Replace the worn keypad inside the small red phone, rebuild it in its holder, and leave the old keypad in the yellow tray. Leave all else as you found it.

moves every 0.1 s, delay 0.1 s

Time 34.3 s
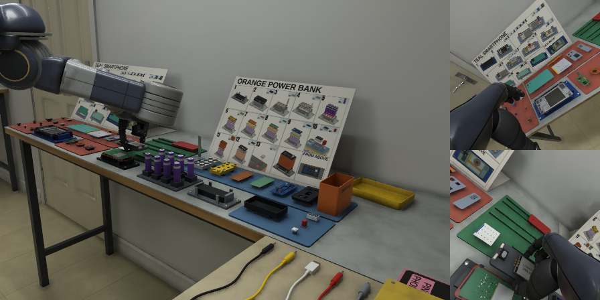C516 R436582540500600499564500577028t515518624i515575626m506545562r490543556l478541551e466534456 L309537588500600500436500423096t515512623i521394624m504394625r487393622l472396602e252548549

R541499528e501495502
R539501527e501496504
R531509521501500499500e499501506
R522516514e498506505
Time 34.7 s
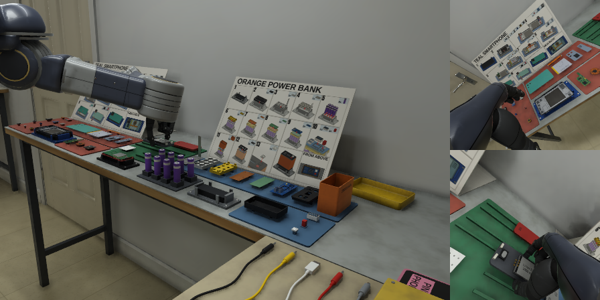C516 R455584552501600500564500577028t515518624i515575626m506545562r490543556l478541551e467532458 L309537588500600500436500423096t515512623i521394624m504394625r487393622l472396602e252548549

R510517506
R502514501
R500509499
R500505499
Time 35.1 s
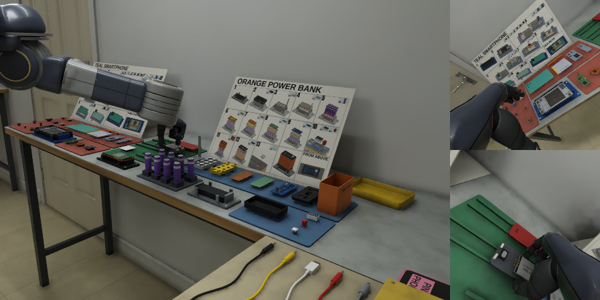C516 R458590554501600500564499577028t515518624i515575626m506545562r490543556l478541551e466535458 L309537588500600500436500423096t515512623i521394624m504394625r487393622l472396602e252548549

hold
R499501499
hold
hold
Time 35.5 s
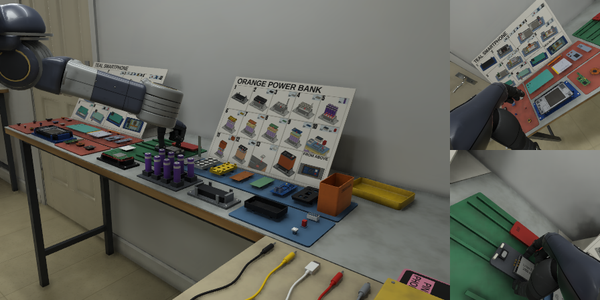C516 R458591554501600500564499577028t515518624i515575626m506545562r490543556l478541551e466536458 L309537588500600500436500423096t515512623i521394624m504394625r487393622l472396602e252548549

hold
Rt501509499i501491499
Rt499500500i500499500
Rt500498500i500501500
